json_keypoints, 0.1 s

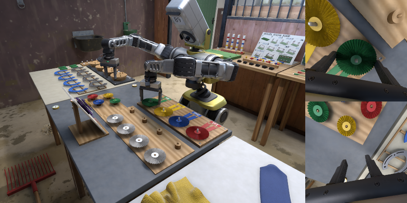R 401 -381 120, 0 0 -100, 64 -77 0, 48. L 304 -77 38, 1 0 -100, 49 -87 0, 102. Base. Camera 893 721 537, -54 -71 -45, -80 60 0
{"right": {"points": [400.5, -381.1, 240.3, 378.8, -354.5, 120.4, 422.4, -406.8, 120.3]}, "left": {"points": [303.0, -77.3, 158.1, 334.3, -130.4, 38.2, 273.7, -24.0, 37.9]}, "base": [0.0, 0.0, 0.000]}

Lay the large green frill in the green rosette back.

{"left": {"points": [302.9, -77.3, 150.1, 333.8, -129.6, 30.3, 274.2, -24.8, 29.8]}}
